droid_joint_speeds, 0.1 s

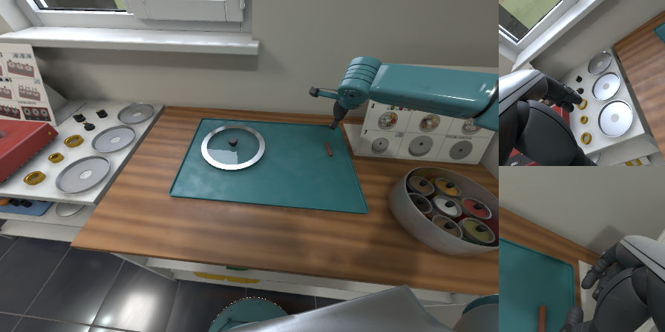R joints 104 57 -99 99 50 -83 91, 589 -387 126, 4 -4 -100, 71 -70 5, 14, tips 17 26 107, 17 67 108, 6 43 74. L joints 35 106 18 112 106 -89 26, 387 416 398, 0 0 -100, -100 0 0, 96, tips 15 12 123, 21 -106 124, 4 -106 125. Torso joints 243. Base. Head -11 50. Camera 169 -15 492, 62 -13 -77, -20 -98 0

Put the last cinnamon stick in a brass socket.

[-0.07, -0.48, -0.03, -0.42, 0.08, -0.42, 0.67, 0.90, -0.008, -0.032, -0.006, 0.000, 0.000, 0.000, 0.000, 0.000, 0.000, 0.00, 0.00, 0.00, 0.00, 0.00, 0.00, 0.00, 0.00, 0.000, 0.000, 0.000, 0.000, 0.000, 0.000, 0.000, 0.000, 0.000, 0.002, 0.000, 0.000, 0.00, 0.00, 0.00]
